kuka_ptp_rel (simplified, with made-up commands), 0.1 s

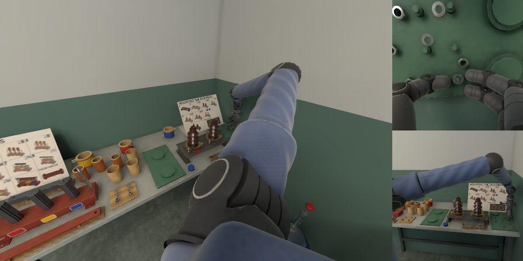R joints 41 111 -82 66 -58 27 100, 151 -1151 12, -1 -3 -100, 71 -70 1, 25, tips 0 -24 158, 15 22 160, -15 23 161. Torso joints 613. Base. Head -68 32. Camera 85 -94 641, 32 -78 -53, -93 -38 0

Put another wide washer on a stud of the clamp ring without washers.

GRIP(17.5)
SET_thumb({thumb_x 0.0, thumb_y 5.0, thumb_z 0.1})
SET_index({index_x 0.0, index_y -4.9, index_z -0.9})
SET_middle({middle_x 0.0, middle_y -6.1, middle_z -0.9})
